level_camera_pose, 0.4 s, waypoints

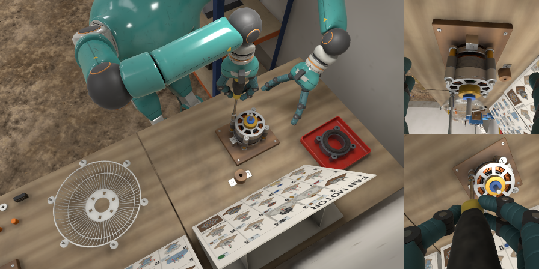R 77 675 486, 1 100 0, 100 -1 4, 15, tips 0 -17 145, 12 15 145, -12 16 146. L 227 796 531, -50 82 -28, 49 -1 -87, 126, tips 0 75 146, 12 -74 147, -12 -74 147. Base. Camera 930, -2 88 47, 100 3 0
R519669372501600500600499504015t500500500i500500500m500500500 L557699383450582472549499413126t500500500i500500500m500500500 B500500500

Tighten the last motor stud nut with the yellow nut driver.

R520669372501600500553500585001t500521490i500481492m500482492 L557699383451582472549499413126t500501500i500501500m500501500
